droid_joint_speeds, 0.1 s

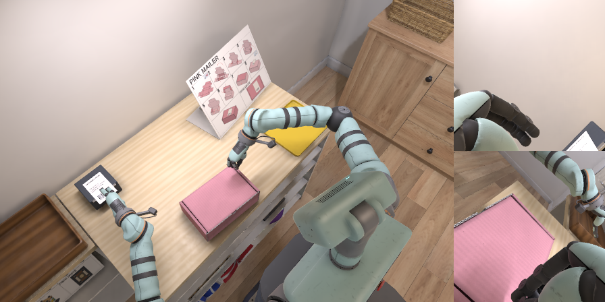R joints 72 57 -51 103 121 -78 -5, 492 -100 138, 0 0 -100, 12 99 0, 0, tips 12 35 104, 18 42 105, 3 42 105. L joints 47 48 -28 88 8 -43 71, 716 288 139, 71 1 -71, -71 -1 -71, 30, tips 13 -18 104, 17 -61 106, 4 -61 105. Torso joints 212. Base. Camera 102 320 1131, 39 -37 -84, -71 -70 -2

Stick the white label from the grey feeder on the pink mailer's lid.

[0.00, 0.01, 0.00, 0.01, 0.00, 0.00, 0.00, 1.00, 0.000, 0.000, 0.000, 0.000, 0.000, 0.000, 0.000, 0.000, 0.000, -0.22, -0.28, 0.21, -0.14, -0.80, 0.39, 0.17, 0.62, 0.000, 0.000, 0.000, 0.000, 0.000, 0.000, 0.000, 0.000, 0.000, 0.000, 0.000, 0.000, 0.00]
